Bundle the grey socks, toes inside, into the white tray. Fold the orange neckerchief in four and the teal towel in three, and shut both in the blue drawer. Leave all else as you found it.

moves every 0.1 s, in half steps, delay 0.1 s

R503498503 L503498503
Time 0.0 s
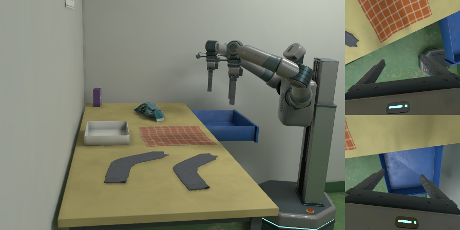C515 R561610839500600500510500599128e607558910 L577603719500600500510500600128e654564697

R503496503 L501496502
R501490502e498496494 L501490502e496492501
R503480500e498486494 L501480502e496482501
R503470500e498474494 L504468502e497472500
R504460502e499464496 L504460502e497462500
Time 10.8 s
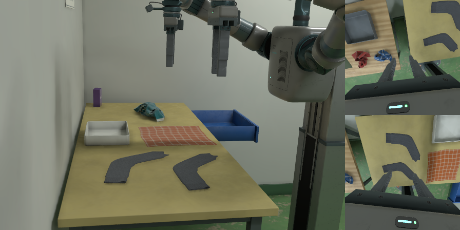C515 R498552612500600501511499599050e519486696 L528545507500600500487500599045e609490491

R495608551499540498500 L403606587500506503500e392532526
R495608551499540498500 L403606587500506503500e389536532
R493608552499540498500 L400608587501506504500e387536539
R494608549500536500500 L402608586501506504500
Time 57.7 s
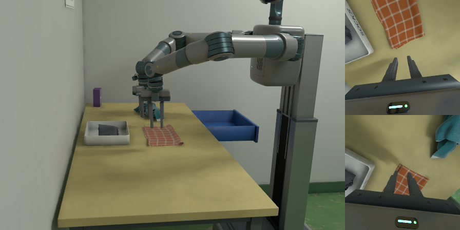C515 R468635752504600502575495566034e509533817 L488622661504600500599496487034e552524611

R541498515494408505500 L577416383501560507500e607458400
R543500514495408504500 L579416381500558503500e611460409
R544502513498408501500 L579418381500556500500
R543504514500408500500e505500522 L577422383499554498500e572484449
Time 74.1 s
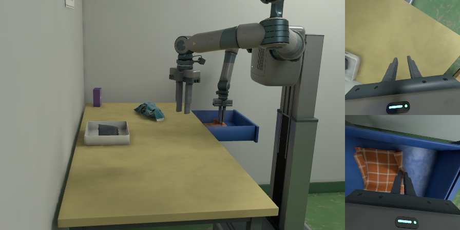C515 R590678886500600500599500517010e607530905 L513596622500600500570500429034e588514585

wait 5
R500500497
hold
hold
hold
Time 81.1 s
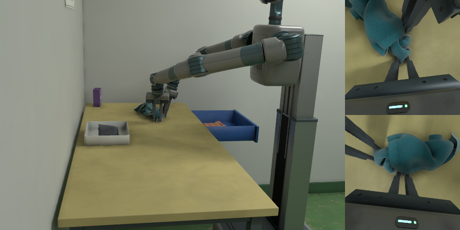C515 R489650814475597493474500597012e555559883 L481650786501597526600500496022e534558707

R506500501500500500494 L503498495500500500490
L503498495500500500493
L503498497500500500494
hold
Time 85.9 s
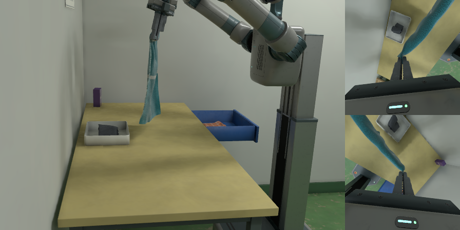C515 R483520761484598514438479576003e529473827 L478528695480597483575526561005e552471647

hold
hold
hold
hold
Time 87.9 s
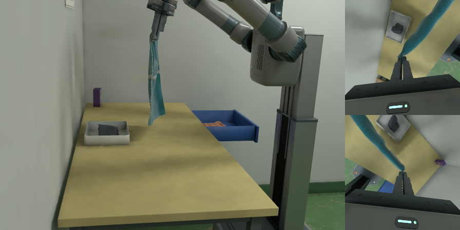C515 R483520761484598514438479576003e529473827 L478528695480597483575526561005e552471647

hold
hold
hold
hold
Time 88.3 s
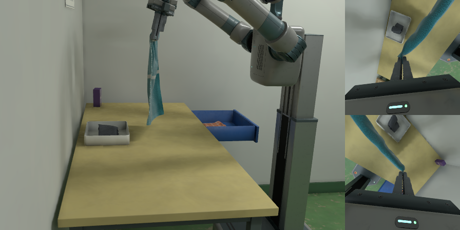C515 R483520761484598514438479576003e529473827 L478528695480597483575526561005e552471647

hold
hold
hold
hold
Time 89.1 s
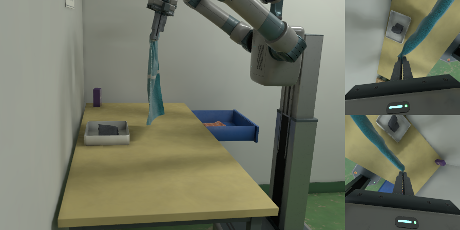C515 R483520761484598514438479576003e529473827 L478528695480597483575526561005e552471647

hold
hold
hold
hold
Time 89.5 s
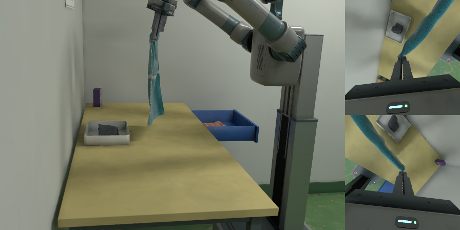C515 R483520761484598514438479576003e529473827 L478528695480597483575526561005e552471647

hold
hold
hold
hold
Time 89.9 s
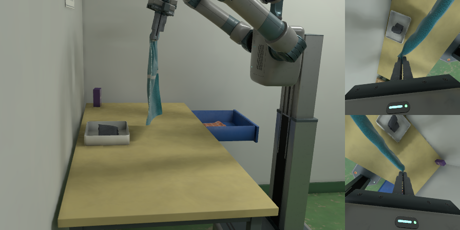C515 R483520761484598514438479576003e529473827 L478528695480597483575526561005e552471647

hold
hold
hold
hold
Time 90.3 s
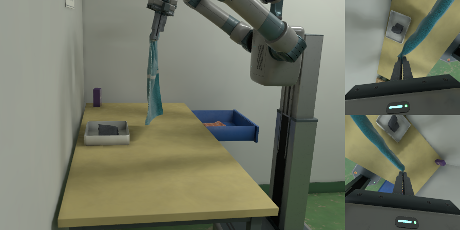C515 R483520761484598514438479576003e529473827 L478528695480597483575526561005e552471647

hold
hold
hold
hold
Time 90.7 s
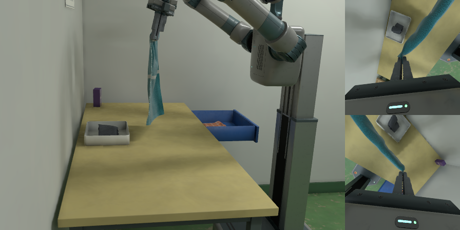C515 R483520761484598514438479576003e529473827 L478528695480597483575526561005e552471647

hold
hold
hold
B500500498
B500501493
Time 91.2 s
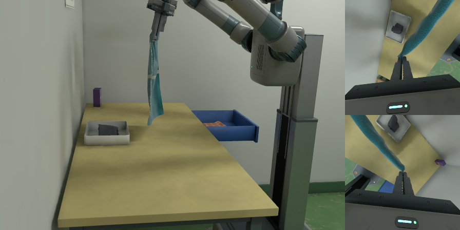C515 R483520761484598514438479576003e529473828 L478528695480597483575526561005e552471647

B499503486
B498505477
B498507468
B497509460
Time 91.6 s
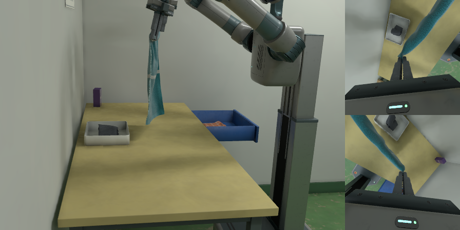C515 R485520767484598515442479578003e536473833 L477528702480597484577526558005e547471651

B497510453
B497511446
B497512439
B496514433
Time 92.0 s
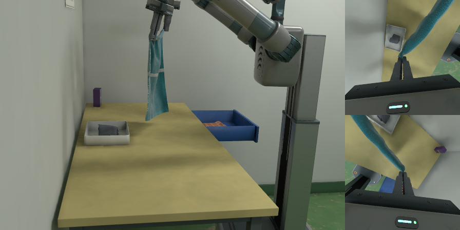C515 R492520785486598517453479586003e552473843 L474528721477597487585526546005e536471662

B495515428
B495517423
B495517419
B496518416
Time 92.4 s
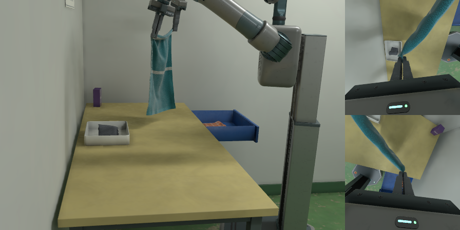C515 R507520809490598519472479594003e579473854 L476528751475597491592526528005e524471680

B496518414
B495519412
B495518411
B495518412
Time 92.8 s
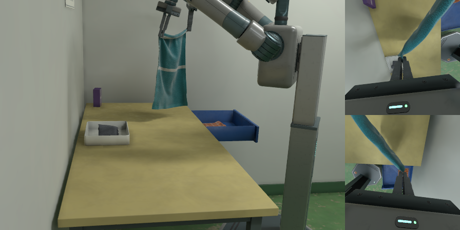C515 R530520833495598521496479598003e611473859 L486529784474597498596526504005e515471704

B496518413
B495518415
B495518418
B495517422
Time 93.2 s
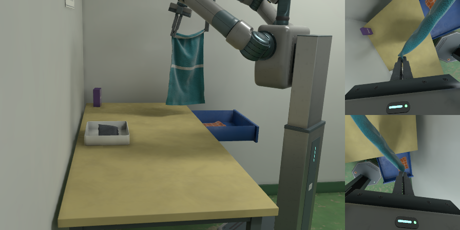C515 R556520849500598521517479596003e636473857 L502528811474596503595526483005e513471723

B496516426
B496514431
B496513437
B497512443
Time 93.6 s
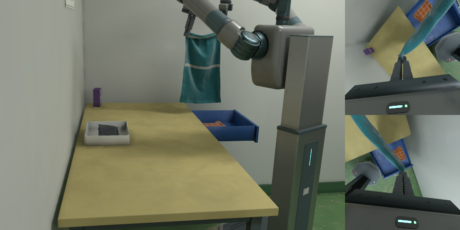C515 R586520859505598521539479590003e668473847 L524528834476597510588526461005e515471749

B497510450
B498509457
B498507466
B498506474
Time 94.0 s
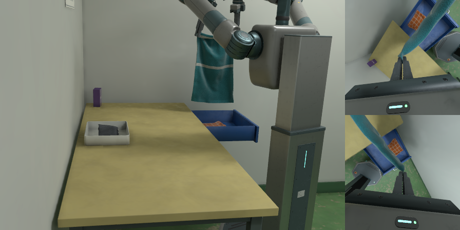C515 R604520862507598520551479583003e683473840 L540528846477596513582526449005e519471762

B498503482
B499502490
hold
hold
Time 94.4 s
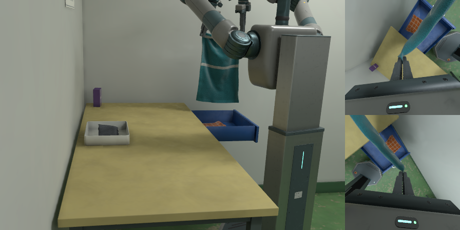C515 R610520862508598520555479581003e687473837 L546528849478596514580526446005e520471765

hold
hold
hold
hold
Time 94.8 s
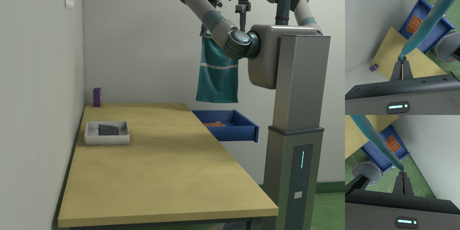C515 R610520863509598520555479581003e687473837 L545528849478597514580526446005e520471765

hold
hold
hold
hold
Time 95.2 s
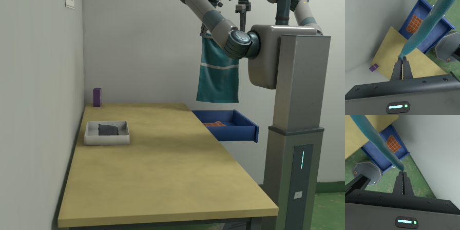C515 R610520863509598520555479581003e687473837 L545528849478596514580526446005e520471765

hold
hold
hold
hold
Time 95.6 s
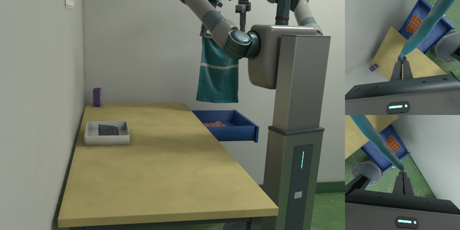C515 R610520863509598520555479581003e687473837 L545528849478597514580526446005e520471765

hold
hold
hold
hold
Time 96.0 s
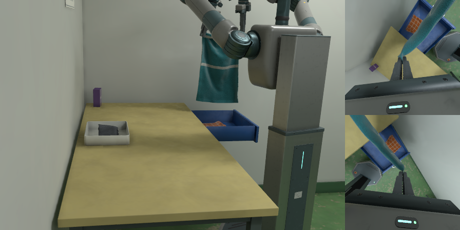C515 R610520863509598520555479581003e687473837 L545528849478597514580526446005e520471765

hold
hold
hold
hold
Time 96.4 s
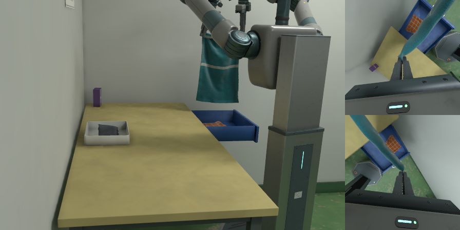C515 R610520863509598520555479581003e687473837 L545528849478597514580526446005e520471765

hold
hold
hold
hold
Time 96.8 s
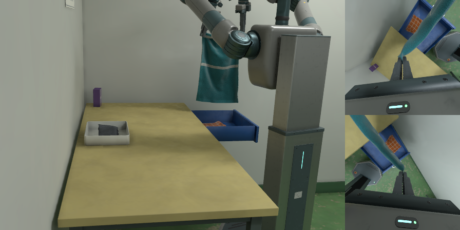C515 R610520863509598520555479581003e687473837 L545528849478597514580526446005e520471765

R502512496 L500512497
R502532496 L500532497
R502568496 L502568496
R502598496 L500598497e477544516
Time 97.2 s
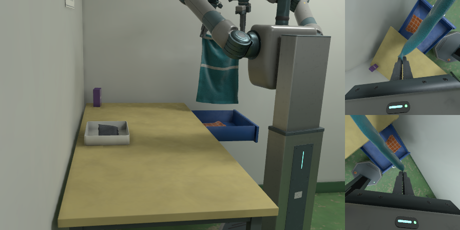C515 R610524862509598520555479581003e687475838 L545532849478596514580526446005e519472765

R502622493 L502624496e475554520
R502634493 L500636497e475560523
R504638492 L503642495e476564525
R505640491 L502642493499502498500e479568528
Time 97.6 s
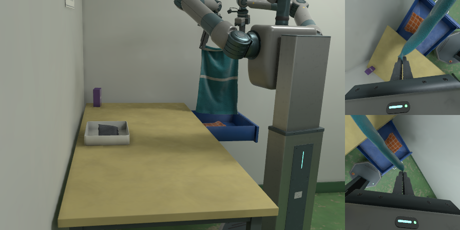C515 R611545862509598520555479581003e690484843 L546553849478596514580526446005e515481768

R506640482498502501500 L503640485e479568525
R507634468 L506636472e477566519
R513616437494502499500 L513618440496500498500e473552504
R518596408493500498500 L518596408493500498500e467538491
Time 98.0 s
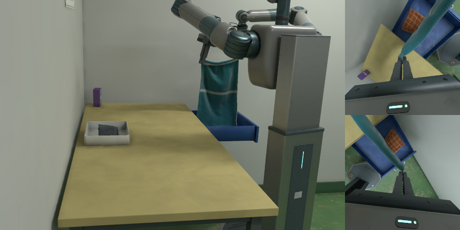C515 R612567858509598519556479581003e691494847 L546576846478597513580525445005e511490771

R523578383492500499500 L523578383493500498500e466522481
R524568372492500499500 L524570372492500496500
R524570369490500498500e485526510 L523572370490498498500
R524576374487502497500e475532510 L522576373487498497500
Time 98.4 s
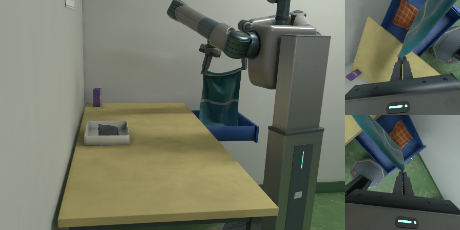C515 R615580839509598515555482581003e690499849 L550588827479597509580522444005e505493767

R523584380487502497500e469540513 L522584381487498497500
R523590386487502497500e466550515 L521590384487498497500
R521594387486500499500e464560516 L522594389487500497500
R520594398487500497500e461564516 L519594397487500497500
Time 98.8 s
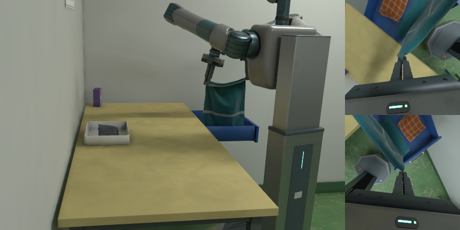C515 R619594821511599509556487582003e685505851 L553602809480598503581518444005e502499767

R511586441487500497500e475566513 L513586443487500497500
R502574499490500498500e499560511 L502574499
R488558561e520548509 L490556563
R483546602e528538506 L481546603
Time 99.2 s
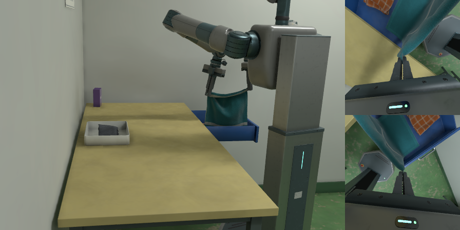C515 R619607817513599503556490583003e682515853 L554615804481598497581514443005e502508771

R479548623501500502500e521536503 L479546623
R479558626507500502500e511540504 L478558624506500501500
R480572620510500502500e498548504 L478572619508500501500
R477582614511500504500e494552505 L477582614513500503500
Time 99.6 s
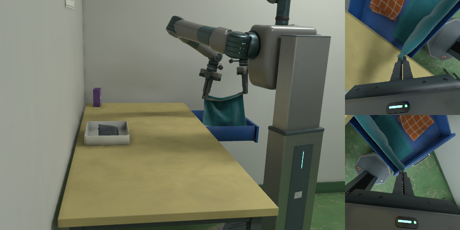C515 R616616836512599504556490582003e685520854 L551624824481598498581514443005e507516777

R478590611511500504500 L479590610513502503500
R479592610513500503500 L479592610513502503500
R481594609513498503500 L479594610513502503500
R481594606513498503500 L479594607513502503500
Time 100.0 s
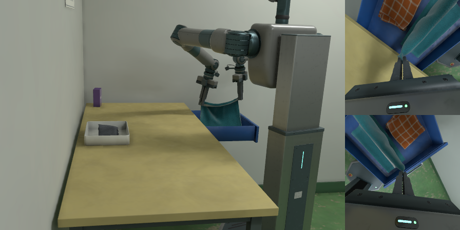C515 R612631854511599509556486582003e683529854 L547639842480598503581518444005e514529784

R481594593 L482594595
R486590568503500500500 L488590567503500500500
R500568500490500498500 L500566500490500498500e531564513
R513542430476502496500e493536498 L512540433478498495500e506532501
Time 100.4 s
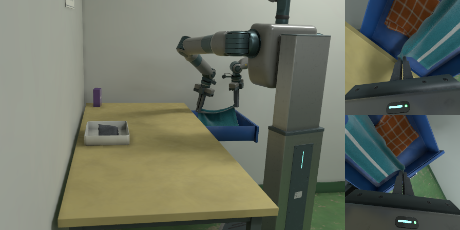C515 R610645866511599510556485582003e679539854 L545654854480598504581519444005e523543788

R522534379468502495500 L519526391471498496500e493514495
R525538360465502495500 L522528379467496494500
R525558360464502494500 L521542387465496495500
R524574369464502494500 L519554397462496495500
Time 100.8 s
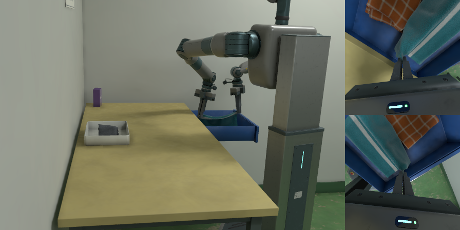C515 R614652847514599492556499583003e680545853 L548659837483598487582507443005e521546786

R521580384465502492500 L518554408463496496500
R520578398465502492500 L517552414465496498500
R516572412467502494500 L516548419466498499500
R513568425468502495500 L515542423466498499500e540558508
